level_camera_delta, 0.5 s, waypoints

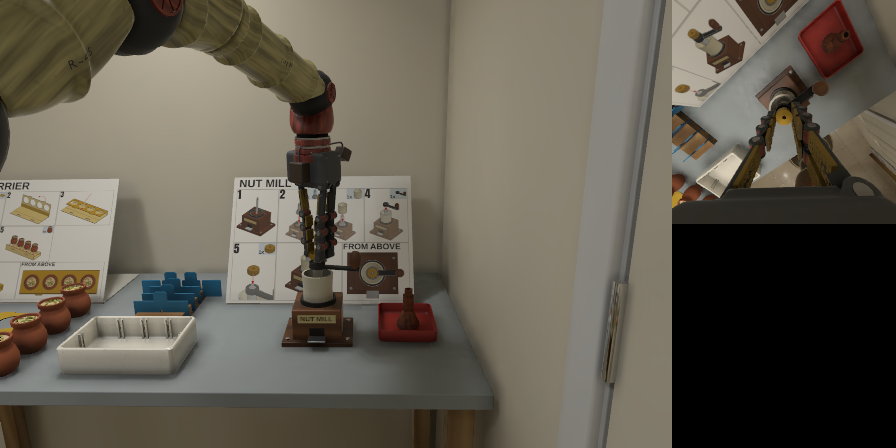R -41 267 879, 1 100 1, 77 0 -64, 25. Camera 444, 0 25 97, 100 2 0

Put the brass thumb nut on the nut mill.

R500502500500547500490
